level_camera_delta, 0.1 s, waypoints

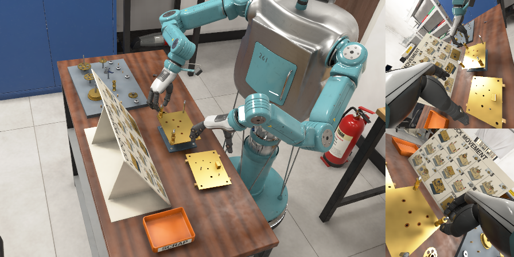R -3 932 1109, 3 100 -2, -73 1 -68, 25, tips 15 27 125, 24 66 126, 6 66 125. L 167 860 865, 0 100 0, 92 0 -39, 96, tips 15 12 123, 21 -106 124, 4 -106 125. Base. Camera 1892, 8 68 73, 99 -12 0

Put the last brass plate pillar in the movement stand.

R476477523501500500501t500499500i500501500m500501500 L500501500500499500500 B500500500
